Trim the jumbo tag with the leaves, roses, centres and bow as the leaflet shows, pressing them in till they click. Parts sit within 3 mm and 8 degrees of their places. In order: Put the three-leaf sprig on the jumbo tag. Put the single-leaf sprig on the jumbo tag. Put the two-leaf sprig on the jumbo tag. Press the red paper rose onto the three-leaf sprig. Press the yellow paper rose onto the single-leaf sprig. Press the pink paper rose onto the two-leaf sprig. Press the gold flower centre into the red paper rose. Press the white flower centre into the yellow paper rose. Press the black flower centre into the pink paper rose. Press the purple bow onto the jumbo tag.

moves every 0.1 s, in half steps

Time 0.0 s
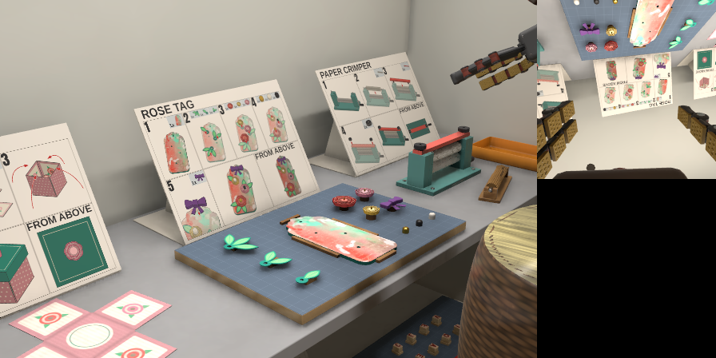C520 R590561549427553543441484421132e614446456

R501498498
R499498497
R498502496501498498500
R494508494500494496500
R490516489499490490500
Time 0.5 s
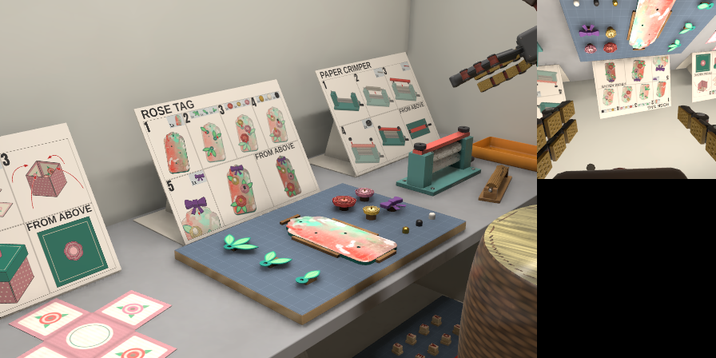C520 R589562549427554541443485419132e614446456

R487526487500486486500
R484532485502482482500
R481540481502478478500
R481544478503474473500
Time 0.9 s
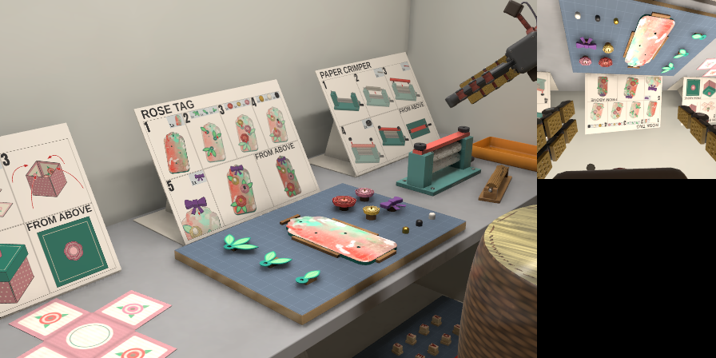C520 R586570546430564532453493412132e614446458

R479548477504470472500
R479552477508466469500
R481554478509462468500e494500527
R482554479511458464500
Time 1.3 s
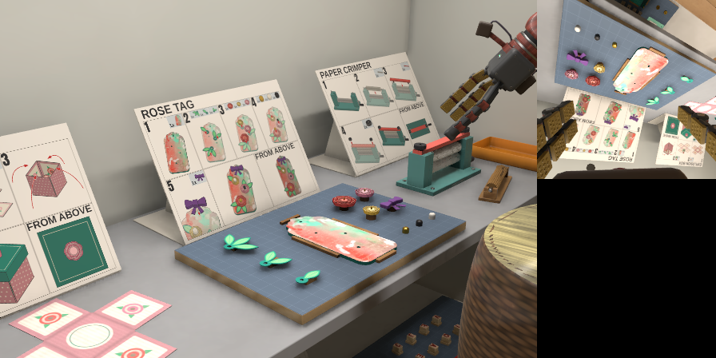C520 R581581542440578519477506403132e613447463

R483554482515454462500
R483554486518450461500
R481550493521446464500
R478544500524444463500
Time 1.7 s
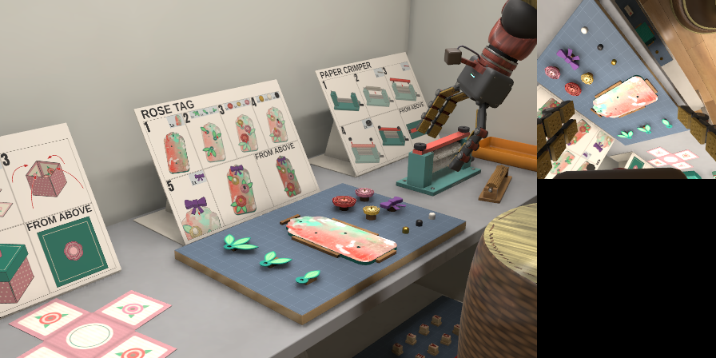C520 R577593540457590510518519404132e610448468

R475540505527442465500
R468532513531438467500
R460528517532436468500
R448522521534436472500
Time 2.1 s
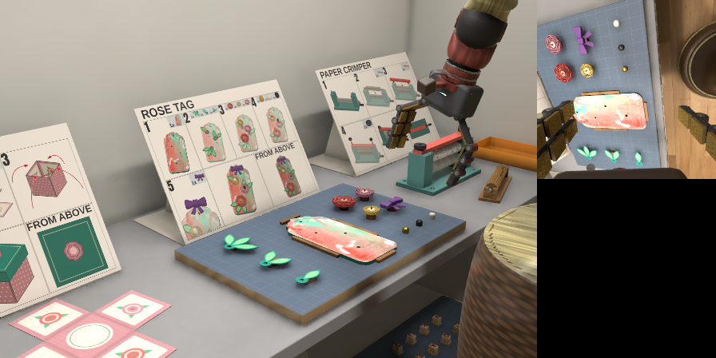C520 R569600543475596515563528428132e605449473

R437516524535436475500
R427510522537434479500
R414504519537434483500
R407498512535436487500
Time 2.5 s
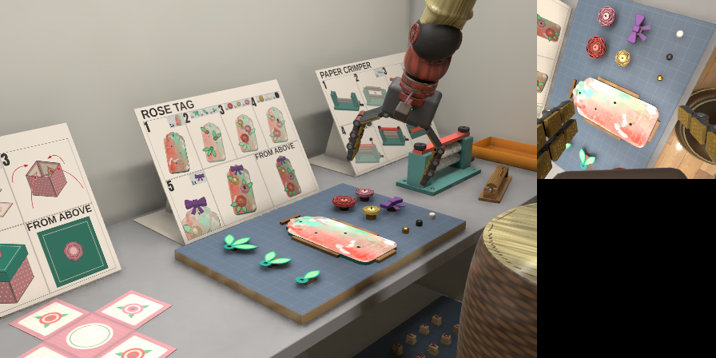C520 R553603548479594529592529473132e596451477

R399494506535436489500
R392492497534438491500
R389488488534442496500
R388486478530446498500
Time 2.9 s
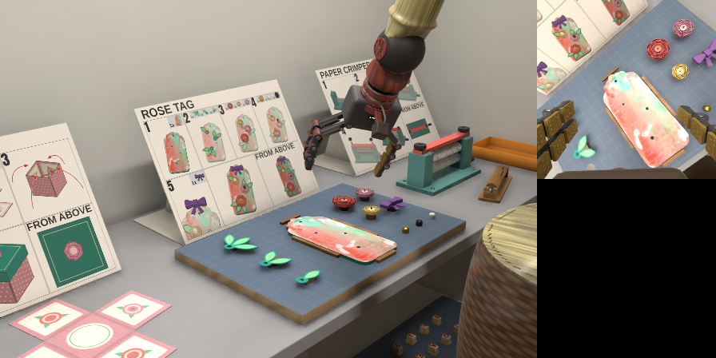C520 R530602548471587540595522521132e586451480

R391484470528448501500
R400484464525452502500
R409484460522456502500
R418486461518462505500
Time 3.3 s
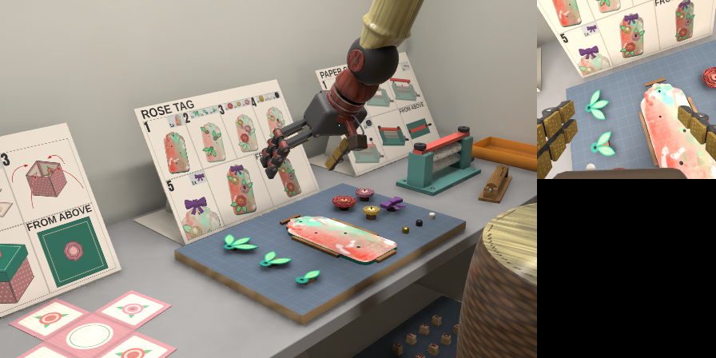C520 R510600541457580542582515555132e580454477

R431488463516468505500
R444490464511472505500
R459490471509478504500
R474492478507484504500
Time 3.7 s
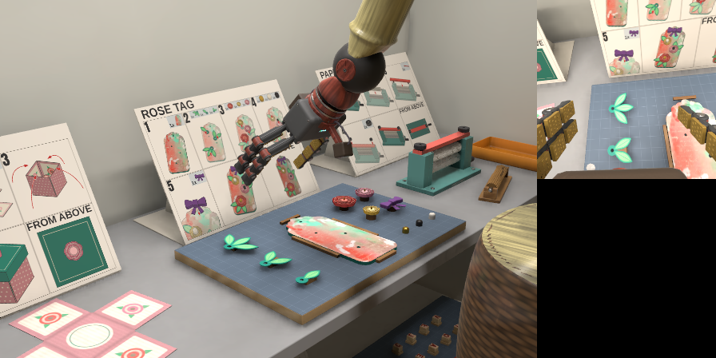C520 R498598534448575541570510570132e576455475

R487496487503492502500
R496496495
hold
hold
hold
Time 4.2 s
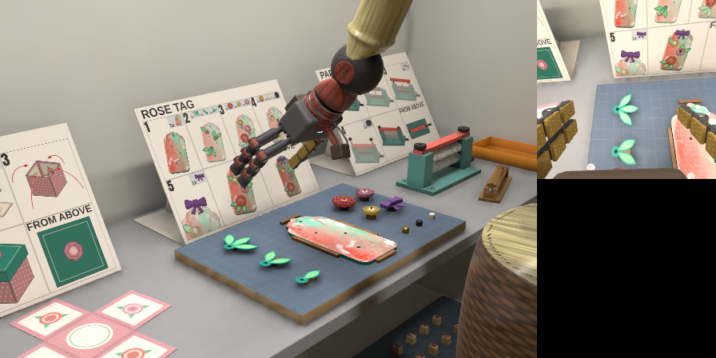C520 R496598533447575540569510572132e575456474

hold
hold
R506494499
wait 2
R504496500
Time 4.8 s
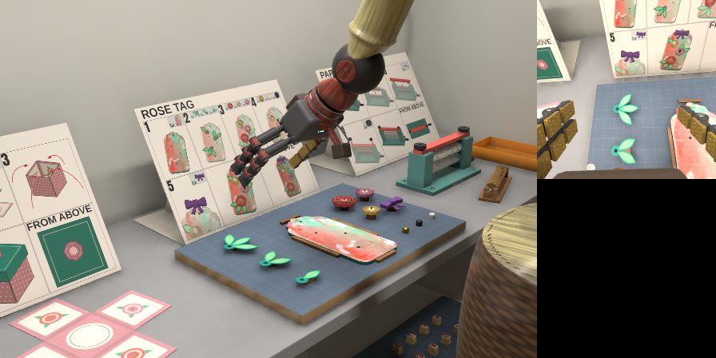C520 R497598533447575540569510572132e576455474

hold
R502498501500500500460
R496508502496498495460
R491518506491498487460
R485528509485500479500
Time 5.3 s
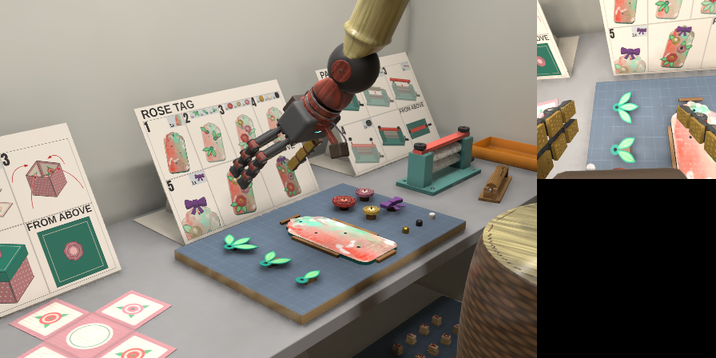C520 R496600534450578538568510572128e574456476

R479536510481500474460
R476540511478500472460
R478540512478500472468
R479538510480500473500
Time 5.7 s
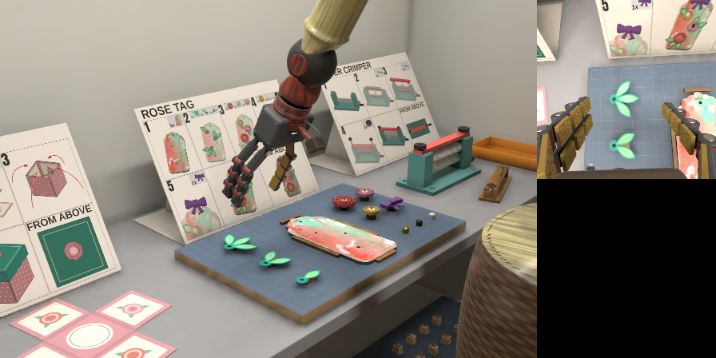C520 R491609536466591525570507571094e564461482

R477538509480500473500
R477538509480500473500
R479538510480500473500
R483534508480500473500
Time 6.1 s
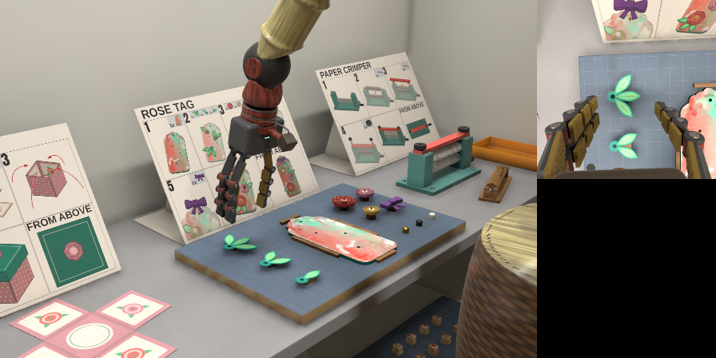C520 R486618538486598511571503571080e552470490

R486530507481500474500
R488536507488500482500
R492544505
R496538502498500499500
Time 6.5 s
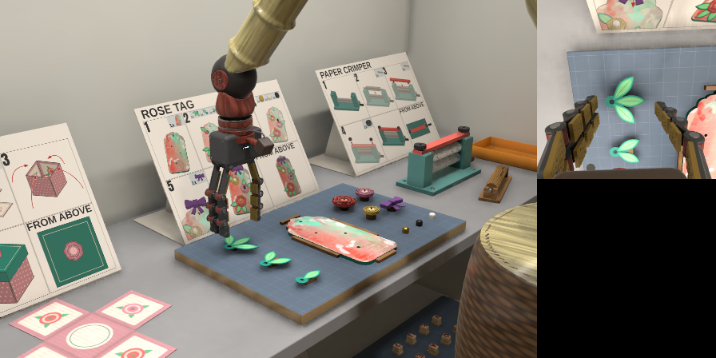C520 R482626540499600501571500570080e543481497

R500524500
R500510500
hold
hold
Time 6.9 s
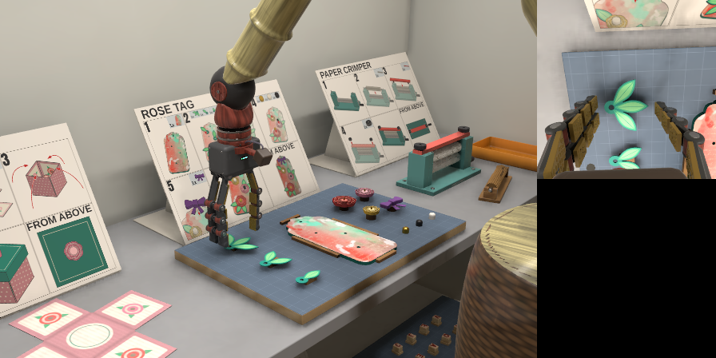C520 R482630540499600500571500570080e541483498

hold
hold
R503502499
R504510498
R506516499
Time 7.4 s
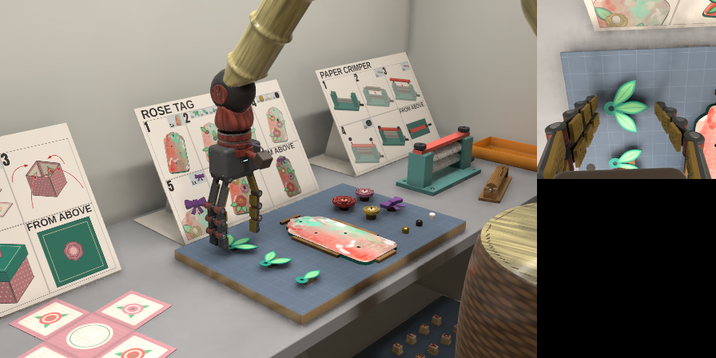C520 R482632540499600500571500570080e541484498

R506514499
R503506499
hold
hold
hold
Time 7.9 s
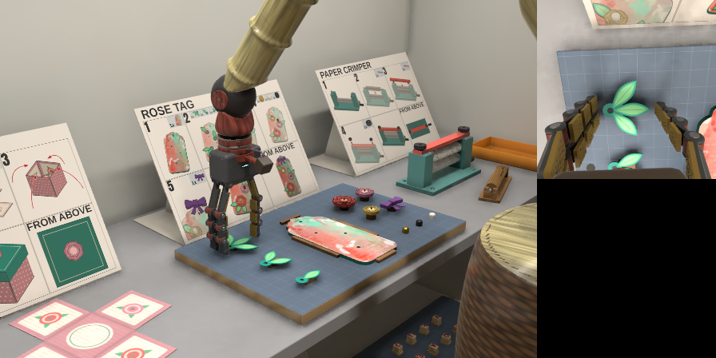C520 R482634540499600500571500570080e540485498

hold
R503496499500500500484
hold
hold
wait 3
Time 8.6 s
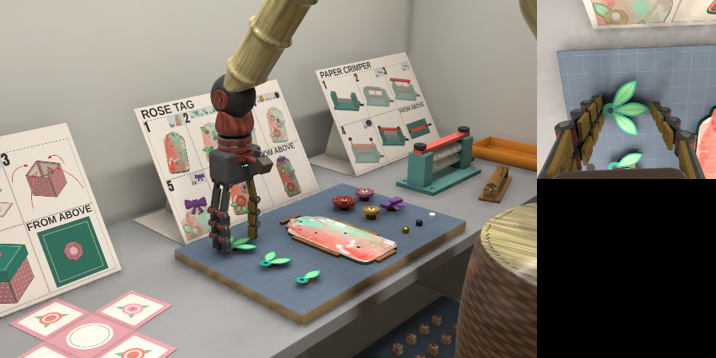C520 R482634540499600500571500570067e540485498

hold
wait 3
R503484499
R506470499
R518456497500508500500
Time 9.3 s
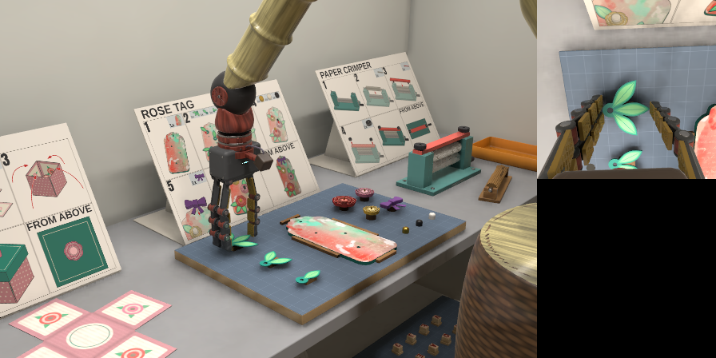C520 R482631540499600501571500570066e541483498

R534452496500522500500
R552462493499550502500
R569480489499576502500
R582494486498590499500
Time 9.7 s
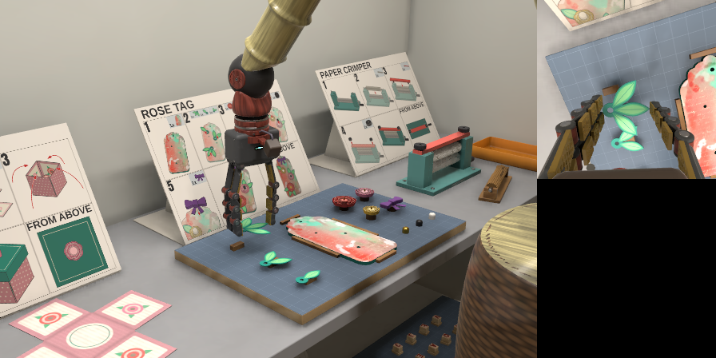C520 R492624538498600501590501544066e548476495

R588494485498594499500
R591494485498594499500
R593496484498594499500
R591498485498594499500
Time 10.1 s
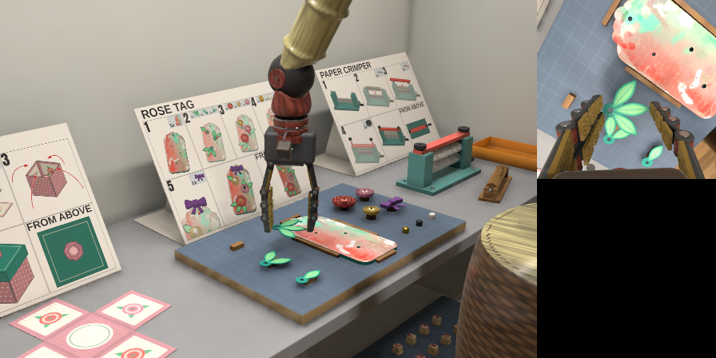C520 R510624535498600500597502478066e558469494

R590500486498594499500
R590500486498594499500
R591502485499594497500
R585502486499592497500
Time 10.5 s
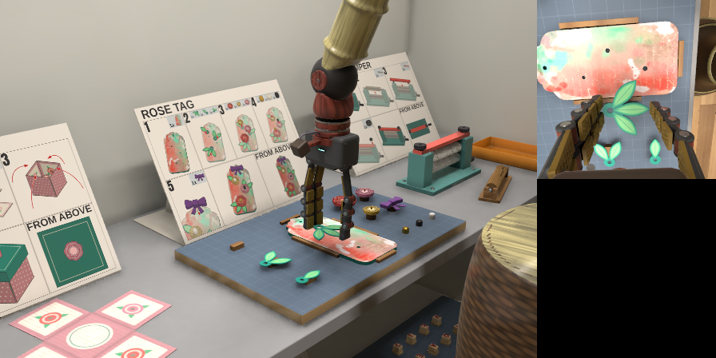C520 R528625532498600500562501421066e567465493

R577506488500586500500
R560518488500564500500
R543532492499540497500
R523536498499518497500
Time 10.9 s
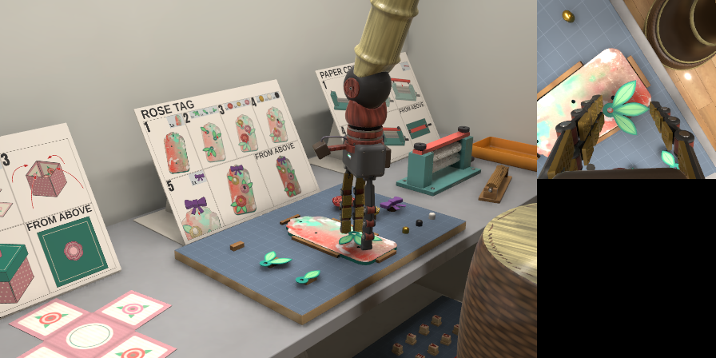C520 R541629530499600500519501402066e571465495

R507530500
R503516499
hold
hold
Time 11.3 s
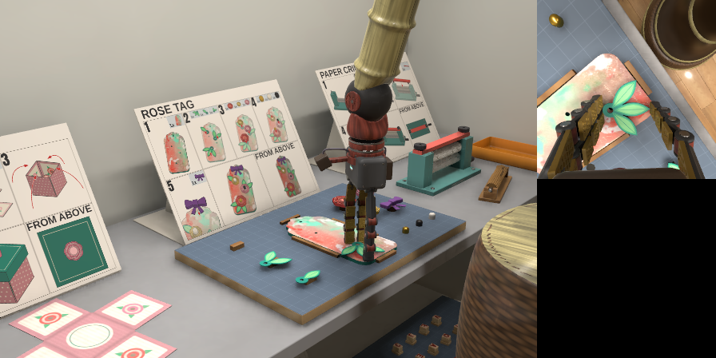C520 R542633530499600500516500401066e569468497

hold
R501498498
hold
hold
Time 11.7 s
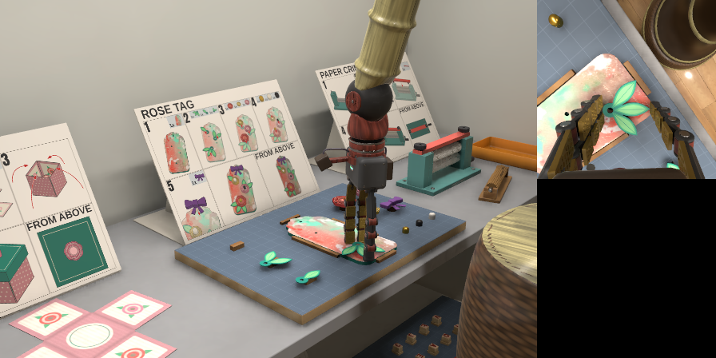C520 R542633530499600500516500401066e569468497

R498498499
hold
hold
hold
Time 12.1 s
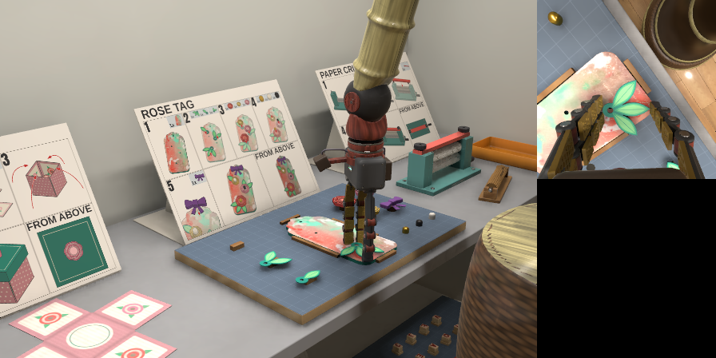C520 R541633529499600500516500401066e569468497

R507498500
R511500502
hold
hold
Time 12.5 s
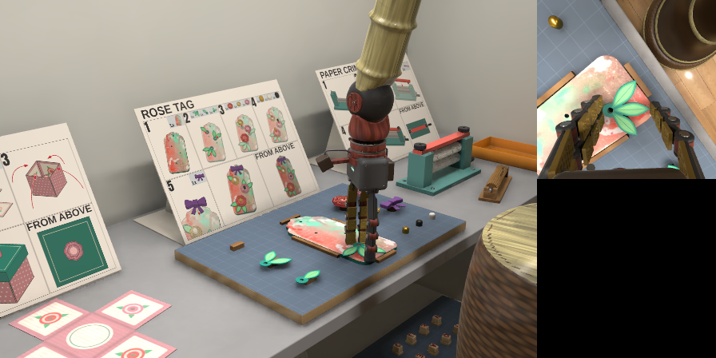C520 R542634530499600500516500401066e569468498

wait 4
R504496500
hold
hold
hold
R501498498
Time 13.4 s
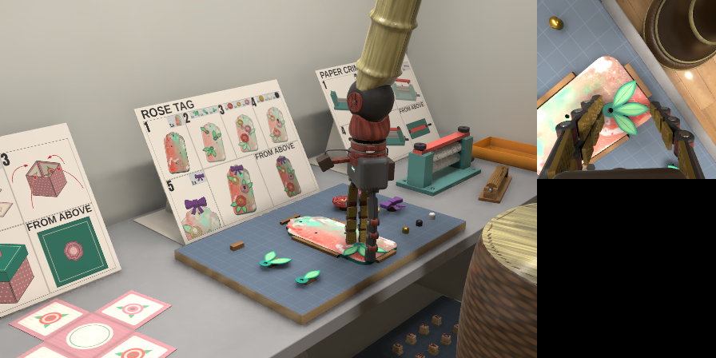C520 R542634530499600500516500401066e569468498

R499498497
hold
hold
hold
R502498501500500500507
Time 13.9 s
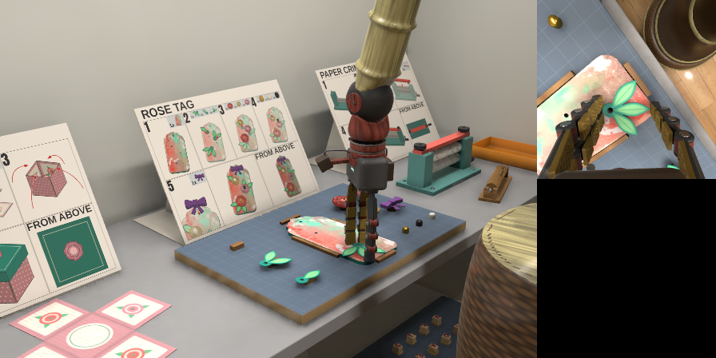C520 R542634530499600500516500401066e569468498

hold
hold
hold
hold
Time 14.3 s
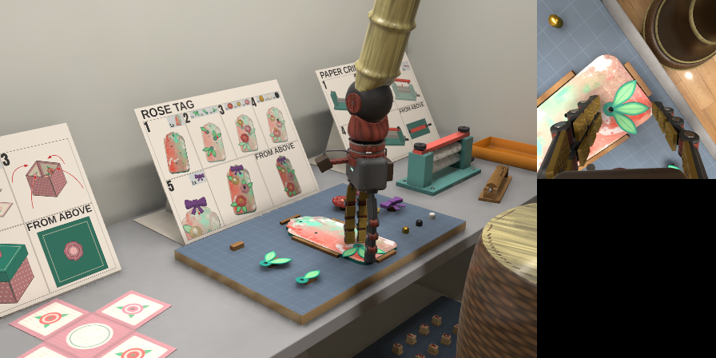C520 R542634530499600500516500401074e569468498

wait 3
R503484499500500500497
R502472497500498500500
R494458491502490501500
R488454482500478500500
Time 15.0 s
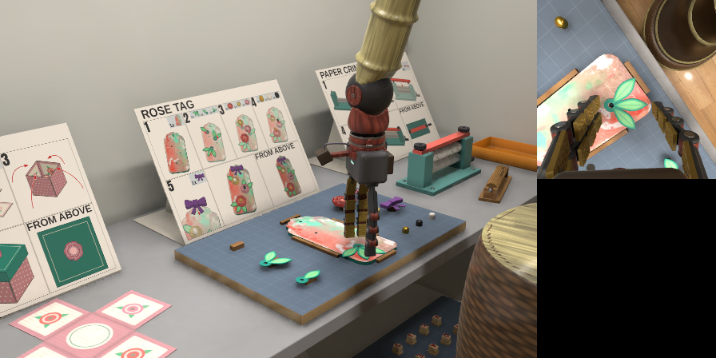C520 R541629529499600501519501402074e571465495

R481462478500452500500
R476478478500428500500
R471490472498414499500
R466494468498410499500
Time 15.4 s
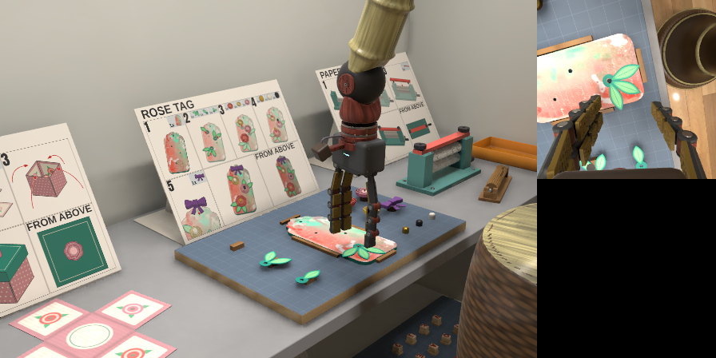C520 R536624524499600501560501420071e570462489

R463494465500410500500
R464496463499410502500
R466496464499410502500
R465498466500410500500
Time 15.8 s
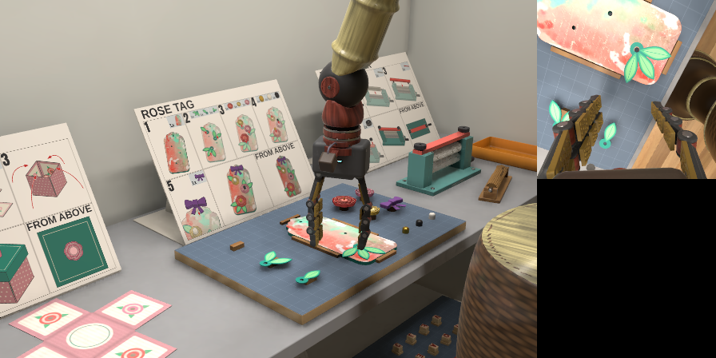C520 R528624517499600501596501474071e566462485

R464498467500410500500
R465500466500408500500
R468502468497410501500
R472504470497414501500
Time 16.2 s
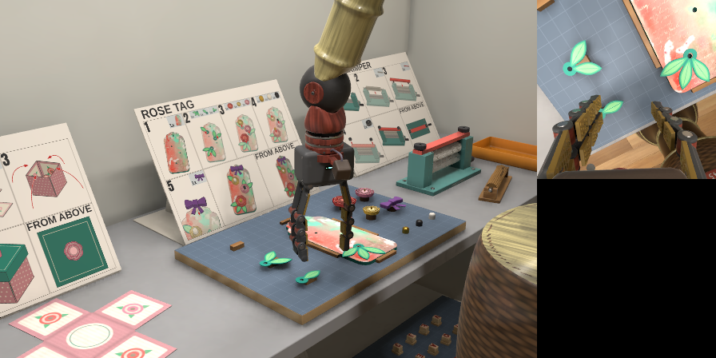C520 R520625510500600501593500538071e562463481

R475510477499430502500
R480518480499450502500
R490524486499474502500
R497524493
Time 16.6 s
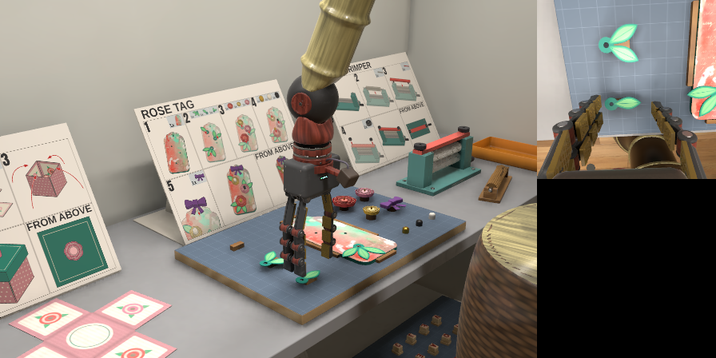C520 R515628506500600500571500570071e557466480

R501514498
R500502500502500501500
R503496499
R504496498500500500500
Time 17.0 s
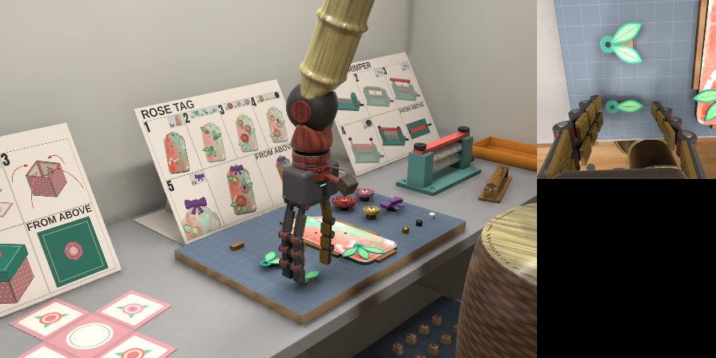C520 R515631505499600501571500570071e556467481

hold
hold
R502502501
R500508500
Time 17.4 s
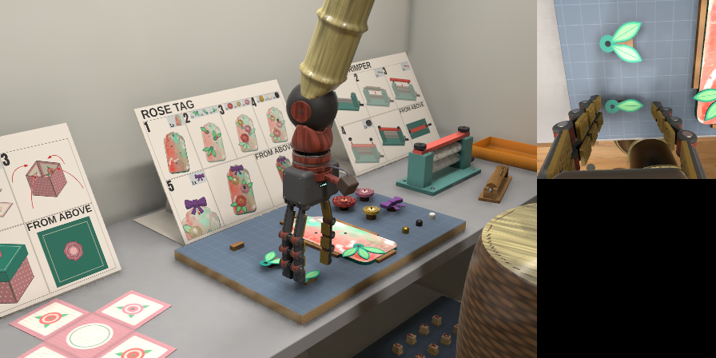C520 R515631505499600501571500570071e555467481

R499512497
R499510497
R501504498
hold
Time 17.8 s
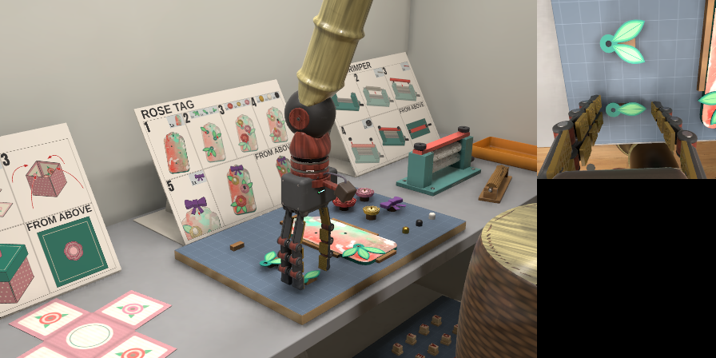C520 R515633505500600501571500570071e554469482

hold
R503498499500500500484
hold
hold
hold
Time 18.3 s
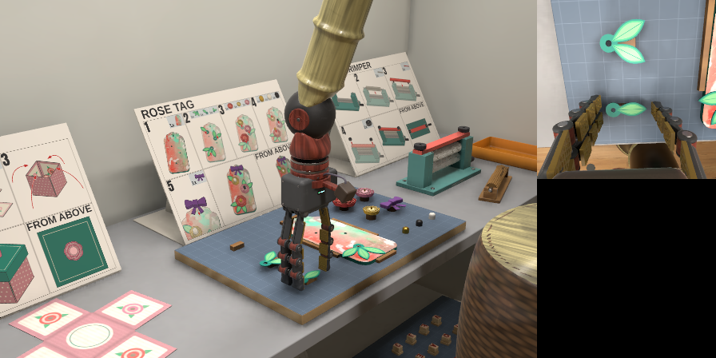C520 R515634505500600501571500570069e553469482

hold
hold
hold
hold
R502484501
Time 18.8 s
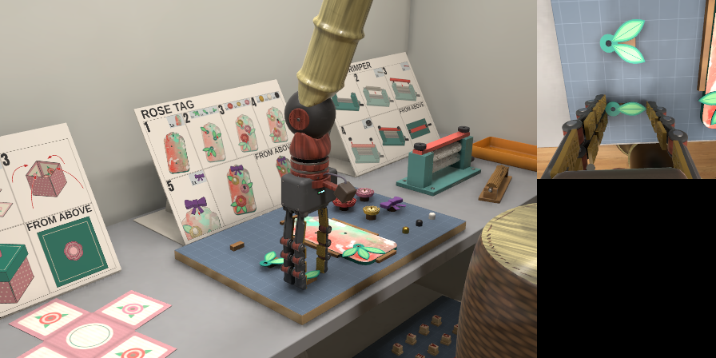C520 R515634505500600501571500570057e553469482

R502472501499498502500
R502458511499492502500
R506454523500482500500
R503462535502456501500
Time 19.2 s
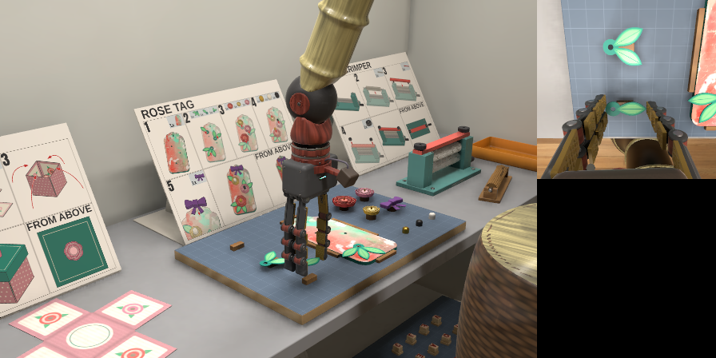C520 R515627507499600500567500575057e558465481

R503480543500430500500
R504492550500416500500
R504494557500412500500
R505494563502410501500
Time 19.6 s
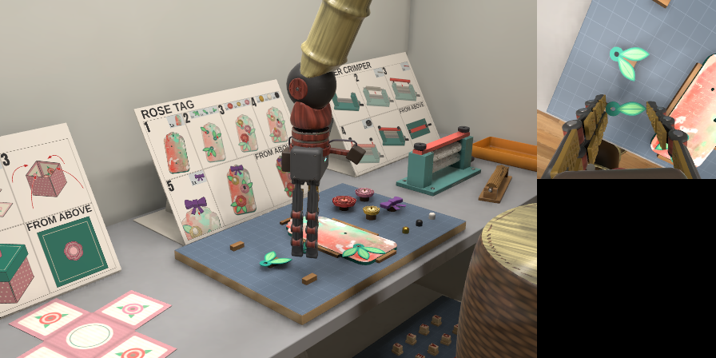C520 R515624517499600500518501598057e560465485

R506494561503410499500
R506496561503412499500
R504496560502412501500
R503498562502410501500
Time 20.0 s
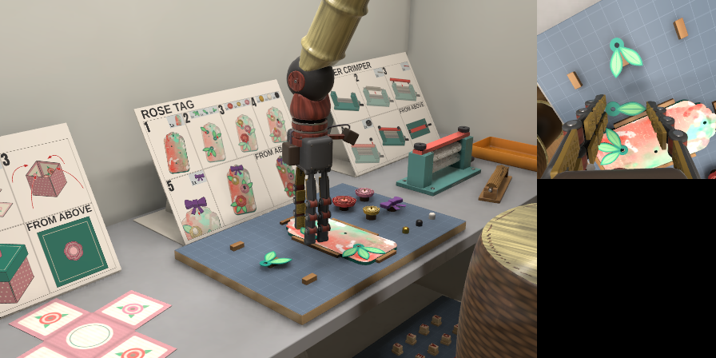C520 R516624530499600500456500590057e561467492

R506500561502410501500
R506500561503412499500
R504500560503412499500
R503502554502412501500
